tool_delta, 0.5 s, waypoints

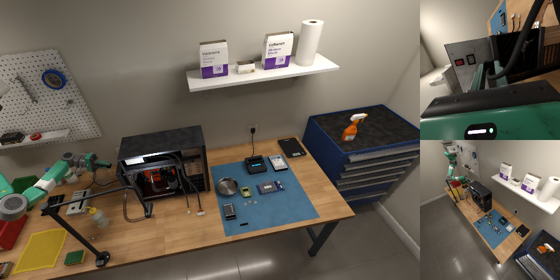R -681 921 840, 96 27 -3, -27 96 -10, 21. Base. Camera 1297, -5 67 74, 100 7 0

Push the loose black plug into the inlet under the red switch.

R490459522531493511479 B500500500
